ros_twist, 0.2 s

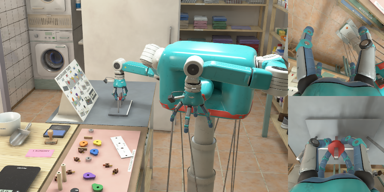R -292 -591 86, 1 0 -100, -87 49 -1, 38, tips 0 -24 123, 26 0 123, 0 27 123, -26 0 123. L 418 24 330, 0 0 -100, 0 -100 0, 126, tips 0 73 123, 73 0 123, 0 -73 123, -73 0 123. Base. Camera 1638 296 902, -87 -33 -35, -35 94 0

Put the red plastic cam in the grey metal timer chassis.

right_twist: {linear: {x: -0.001, y: -0.002, z: -0.130}, angular: {x: 0.00, y: 0.00, z: 0.00}}
right_gripper: {position: 0.023}
right_thumb: {thumb_x: 0.000, thumb_y: 0.000, thumb_z: 0.000}
right_index: {index_x: 0.000, index_y: 0.000, index_z: 0.000}
right_middle: {middle_x: 0.000, middle_y: 0.000, middle_z: 0.000}
right_ring: {ring_x: 0.000, ring_y: 0.000, ring_z: 0.000}
left_twist: {linear: {x: 0.000, y: 0.000, z: 0.000}, angular: {x: 0.00, y: 0.00, z: 0.00}}
left_gripper: {position: 0.126}
left_thumb: {thumb_x: 0.000, thumb_y: 0.000, thumb_z: 0.000}
left_index: {index_x: 0.000, index_y: 0.000, index_z: 0.000}
left_middle: {middle_x: 0.000, middle_y: 0.000, middle_z: 0.000}
left_ring: {ring_x: 0.000, ring_y: 0.000, ring_z: 0.000}
cmd_vel: {linear: {x: 0.000, y: 0.000}, angular: {z: 0.00}}
